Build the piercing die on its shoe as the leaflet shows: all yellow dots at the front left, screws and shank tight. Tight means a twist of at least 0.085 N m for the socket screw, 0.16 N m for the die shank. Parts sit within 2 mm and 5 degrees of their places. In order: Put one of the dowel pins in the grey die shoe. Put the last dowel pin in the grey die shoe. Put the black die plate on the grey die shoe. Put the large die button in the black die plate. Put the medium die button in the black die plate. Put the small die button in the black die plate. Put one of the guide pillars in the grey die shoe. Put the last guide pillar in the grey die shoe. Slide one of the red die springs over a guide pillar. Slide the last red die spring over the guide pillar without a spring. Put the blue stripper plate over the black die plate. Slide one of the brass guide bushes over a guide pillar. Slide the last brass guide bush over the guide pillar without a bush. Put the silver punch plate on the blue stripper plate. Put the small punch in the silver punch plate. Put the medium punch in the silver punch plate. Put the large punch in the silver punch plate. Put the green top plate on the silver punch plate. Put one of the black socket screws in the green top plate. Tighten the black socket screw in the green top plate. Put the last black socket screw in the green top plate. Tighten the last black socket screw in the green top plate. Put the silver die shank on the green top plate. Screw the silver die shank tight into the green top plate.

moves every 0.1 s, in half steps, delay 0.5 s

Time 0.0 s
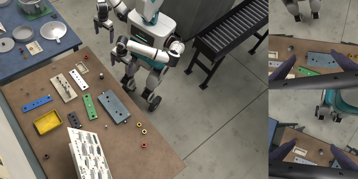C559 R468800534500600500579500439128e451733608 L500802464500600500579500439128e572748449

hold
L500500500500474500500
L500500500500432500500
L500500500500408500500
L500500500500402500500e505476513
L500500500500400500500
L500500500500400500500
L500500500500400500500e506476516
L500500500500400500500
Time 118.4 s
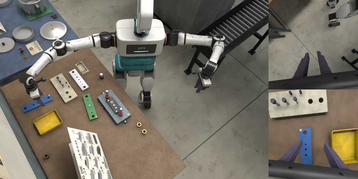C559 R360851428505600502542499409080e398785489 L634823443500600500490500599029e665772510

hold
hold
R500514500
R502528501
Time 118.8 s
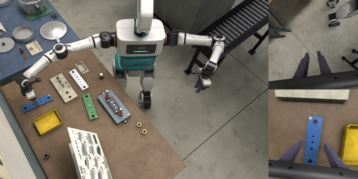C559 R351858429501600500552500414080e399786486 L634823443500600500490500599029e665772510

R502530501
R499524502
R500514500
hold
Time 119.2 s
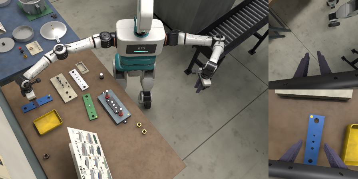C559 R351859429500600500552500415080e399787486 L634823443500600500490500599029e665772510

hold
R500500500500498500464
hold
hold
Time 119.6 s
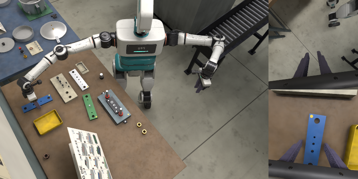C559 R351865429500600500552500415080e399789486 L634823443500600500490500599029e665772510

hold
hold
hold
R500498500
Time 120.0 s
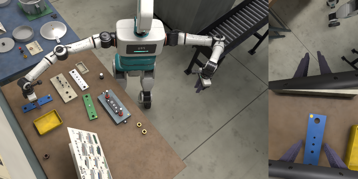C559 R351865429500600500553500415080e399789486 L634823443500600500490500599029e665772510

R500488500
R500474500
R500460500
R501456498
R500464500
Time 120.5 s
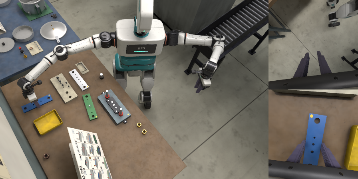C559 R351865429500600500553500415056e399789486 L634823443500600500490500599029e665772510

hold
hold
hold
R518474498500508500500
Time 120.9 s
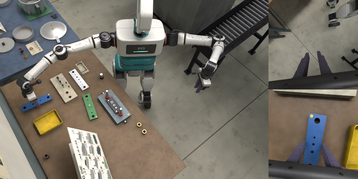C559 R351860429500600501553501415056e399787486 L633823443500600500490500599029e665772510

R536450498500516500500
R556430498498522499500
R572422500498528499500
R584424496500530500500
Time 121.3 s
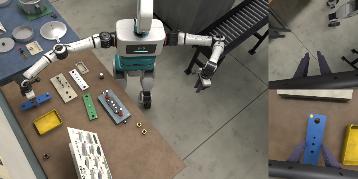C559 R350858429500600500553500415056e399786487 L633823443500600500490500599029e665772510

R591432496501530498500
R601444496500530497500
R604454496500530497500
R608462496500530497500
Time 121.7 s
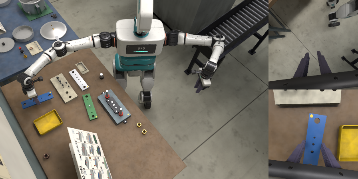C559 R359848429500600500541500409056e396784496 L633823443500600500490500599029e665772510

R611470496500530497500
R611476496500530497500
R611480496501530498500
R613482497501530498500
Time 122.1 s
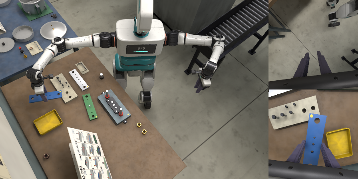C559 R376836428499600500521500402056e395784500 L633823443500600500490500599029e665772510

R614484496500528497500e507486473 Le498500499
R614486496500528497500
R612484494500530497500
R614486496501530498500
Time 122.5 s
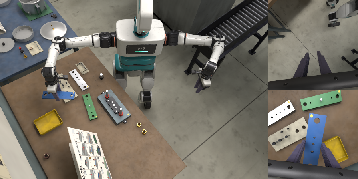C559 R402830428499600500494500400056e395783499 L633823443500600500490500599029e665772510

R612484494501530498500
R613482497500530497500
R613482497500530497500e533472440
R611484496500530500500
